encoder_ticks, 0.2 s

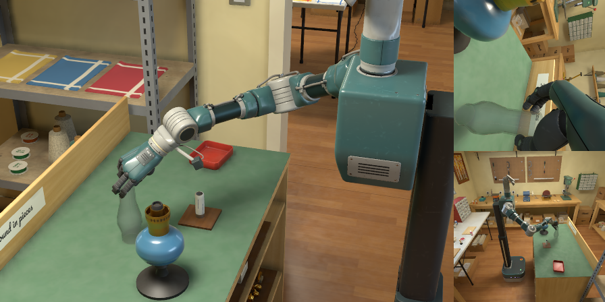R joints 55 34 -69 89 44 -43 -26, 657 -45 171, 55 -19 -81, 32 95 0, 41, tips 15 17 124, 24 73 126, 6 73 126, -10 43 56, -22 41 51. Torso joints 871. Base. Camera -16 1262 1084, 26 -83 -49, -96 -29 -1
2678,2439,1265,3064,2545,1562,1754,41,15,17,124,24,73,126,6,73,126,-10,43,56,-22,41,51,871,0,0,2048

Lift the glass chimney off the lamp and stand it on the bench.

2682,2452,1274,3114,2534,1526,1781,54,15,9,124,24,82,126,6,82,126,-10,41,58,-21,40,53,871,0,0,2048
